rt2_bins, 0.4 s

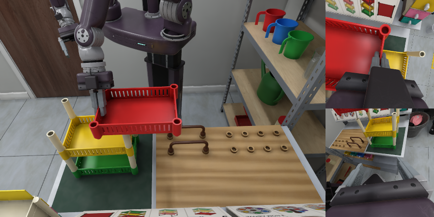R 282 -205 325, 41 70 -59, 82 -56 -10, 94. L 537 180 345, 41 29 -86, 53 -84 -3, 8. Base. Camera 813 590 803, -59 -38 -71, -52 86 -3

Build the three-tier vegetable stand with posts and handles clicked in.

0 128 128 128 128 128 128 0 146 62 134 130 129 134 255 128 128 128
